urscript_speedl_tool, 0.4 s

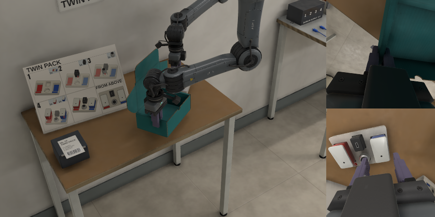R 12 1095 1678, -1 100 0, -25 0 -97, 56. L -74 1089 1302, 1 100 0, 48 0 88, 13. Base. Camera 1203, -3 62 79, 100 5 0

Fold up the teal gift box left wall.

speedl(in_tool([0.000, 0.000, 0.000, 0.00, 0.00, 0.00]), a=5) # right
rq_move(103) # right
speedl(in_tool([0.189, 0.045, 0.046, 0.00, 0.00, -0.01]), a=5) # left
rq_move(254) # left
set_base([0.000, 0.000, 0.000])
